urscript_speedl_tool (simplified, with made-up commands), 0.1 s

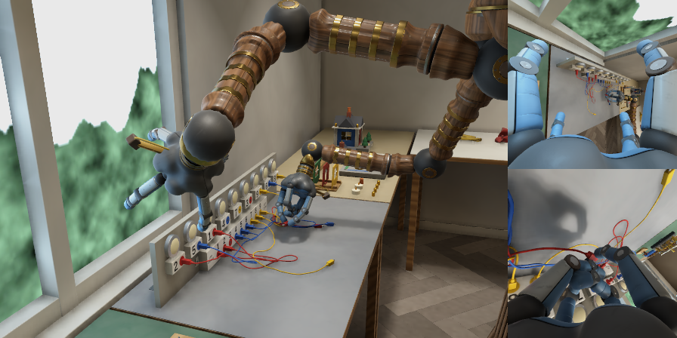R 99 667 1571, -38 77 -52, -45 -64 -62, 0, tips 0 19 150, 18 1 180, 0 -24 110, -8 -1 175. L -169 308 956, -33 51 79, -47 -82 33, 195, tips 0 110 179, 110 0 179, 0 -110 179, -110 0 179. Base. Camera 747, -1 29 96, 100 3 0

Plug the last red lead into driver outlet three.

right: speedl(in_tool([-0.022, 0.096, 0.078, 0.01, -0.67, 0.85]), a=5)
right: rq_move(255)
right: set_thumb([0.000, 0.000, 0.000])
right: set_index([0.000, 0.000, 0.000])
right: set_middle([0.000, 0.000, 0.000])
right: set_ring([0.000, 0.000, 0.000])
left: speedl(in_tool([0.000, 0.000, 0.000, 0.00, 0.00, 0.00]), a=5)
left: rq_move(0)
left: set_thumb([0.000, 0.000, 0.000])
left: set_index([0.000, 0.000, 0.000])
left: set_middle([0.000, 0.000, 0.000])
left: set_ring([0.000, 0.000, 0.000])
set_base([0.000, 0.000, 0.00])
